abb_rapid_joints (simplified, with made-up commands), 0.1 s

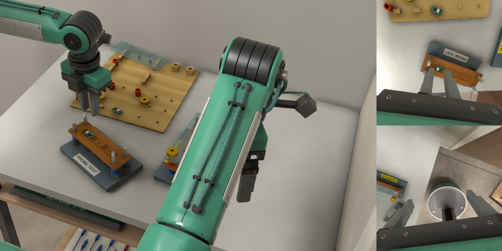R joints 49 5 -50 89 43 -115 58, 578 11 301, 0 0 -100, 0 -100 0, 110. L joints -21 46 -4 124 41 -91 74, 328 386 132, 0 -1 -100, 74 -67 1, 22. Torso joints 857. Base. Camera 384 -531 917, 14 72 -68, 99 -15 5
T_ROB_R: MoveAbsJ [49.2,5.2,-50.3,89.0,43.3,-115.3,57.7], v10, fine, tool0;
T_ROB_R: g_MoveTo 110.0;
T_ROB_L: MoveAbsJ [-21.4,46.2,-4.0,123.7,40.5,-90.6,74.0], v10, fine, tool0;
T_ROB_L: g_MoveTo 21.8;
Set_torso [857.0];
Set_base [0.0,0.0,0.0];

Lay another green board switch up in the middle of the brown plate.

T_ROB_L: MoveAbsJ [-20.9,42.2,0.2,120.2,39.2,-92.1,83.7], v200, fine, tool0;
